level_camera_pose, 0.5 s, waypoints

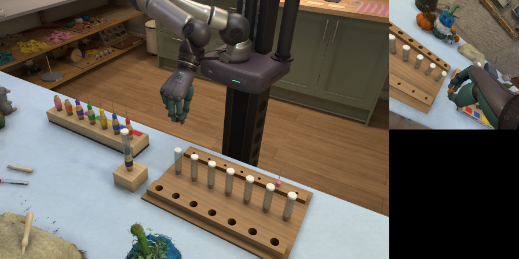R -32 509 766, 0 100 -1, -51 -1 -86, 5, tips 16 34 124, 24 55 125, 7 55 125, -10 40 58, -21 40 53. Base. Camera 666, 1 58 81, 100 -1 0
R492627441500600499449499414005t500500500i500500500m500500500r500500500l500500500 B500500500

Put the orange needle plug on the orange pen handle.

R459620456500600500449500414000t501510497i499496498m500496498r500502498l500501498
